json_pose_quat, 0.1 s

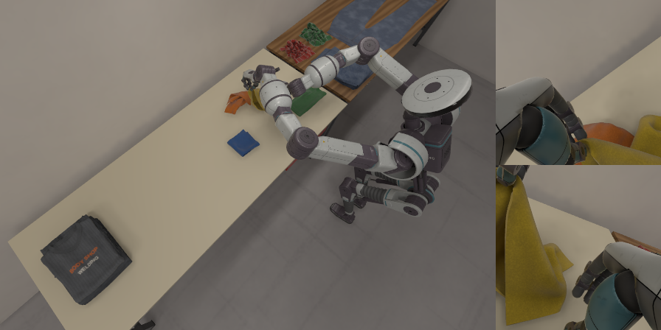R 833 141 889, 2 -2 -100, 86 -50 3, 38, tips 21 28 153, 30 87 155, 6 88 154. L 975 273 985, 3 0 -100, -100 9 -3, 0, tips 21 -50 151, 29 -71 154, 6 -70 153. Base. Camera 270 1105 2178, 27 -33 -90, -74 -68 2
{"right": {"position": [0.833, 0.141, 0.889], "rotation": [0.013, 0.867, 0.499, 0.006], "gripper": 0.038, "thumb": [0.021, 0.028, 0.153], "index": [0.030, 0.087, 0.155], "middle": [0.006, 0.088, 0.154]}, "left": {"position": [0.975, 0.273, 0.985], "rotation": [0.011, -0.675, 0.737, -0.010], "gripper": 0.000, "thumb": [0.021, -0.050, 0.151], "index": [0.029, -0.071, 0.154], "middle": [0.006, -0.070, 0.153]}, "base": [0.000, 0.000, 0.000]}

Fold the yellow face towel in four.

{"right": {"position": [0.837, 0.151, 0.883], "rotation": [0.013, 0.875, 0.484, 0.006], "gripper": 0.037, "thumb": [0.021, 0.029, 0.153], "index": [0.030, 0.088, 0.155], "middle": [0.006, 0.087, 0.155]}, "left": {"position": [0.978, 0.273, 0.978], "thumb": [0.022, -0.055, 0.149], "index": [0.029, -0.065, 0.152], "middle": [0.006, -0.069, 0.153]}}
